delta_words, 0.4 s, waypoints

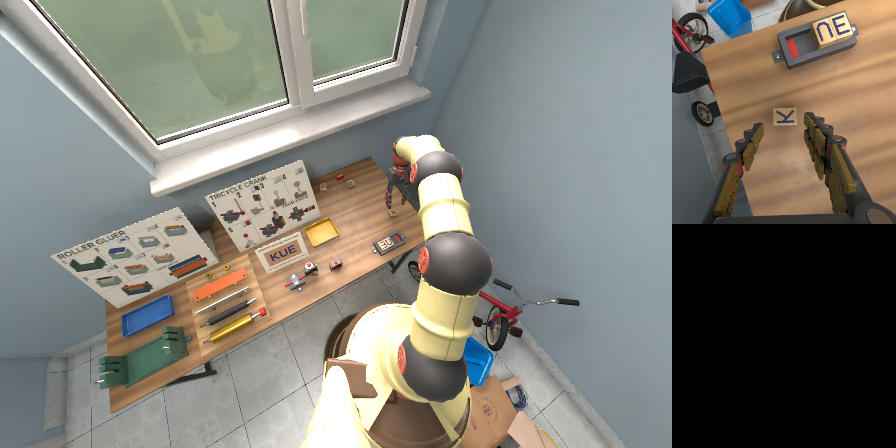R 290 901 612, 6 95 -32, -98 0 -20, 59. Base. Camera 988, 0 88 48, 100 0 0

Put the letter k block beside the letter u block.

R down 34 near 15 cw 1 B500500500
